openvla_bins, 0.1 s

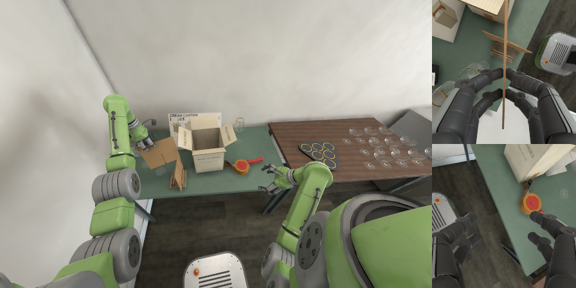R 242 176 711, -41 28 87, 30 -86 42, 78, tips 18 -47 147, 18 47 147, -18 47 147, -18 -47 147. L -332 11 737, 16 61 78, 44 66 -61, 0, tips 18 7 146, 18 -7 146, -18 -7 146, -18 7 146. Base. Head -10 48. Camera 949, 0 -67 -74

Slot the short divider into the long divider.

128 128 128 128 128 128 158 128 128 128 128 128 128 128 128 128 128 128 128 143 124 132 129 142 142 0 128 128 128 128 128 128 128 128 128 128 128 128 128 128 128 128 128
